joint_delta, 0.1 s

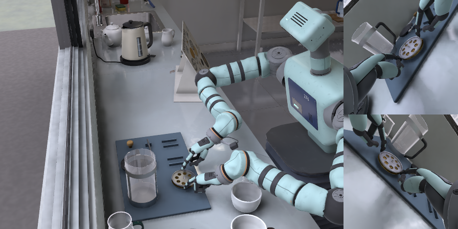R joints 87 34 -77 109 63 -107 130, 537 12 15, 17 4 -98, 99 0 17, 0, tips 28 66 79, 29 95 101, 4 34 54. L joints 63 65 -55 116 58 -63 70, 565 157 14, 14 -9 -99, -91 37 -17, 0, tips 28 -66 79, 29 -93 101, 5 -34 54. Torso joints 150. Base. Camera 866 1032 889, -20 -83 -52, -97 25 -2

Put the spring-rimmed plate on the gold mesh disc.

R497506500507498503496500t500500500i500500499m500500500 L497506501498502510489500t500499499i503499499m500500500 B500500500
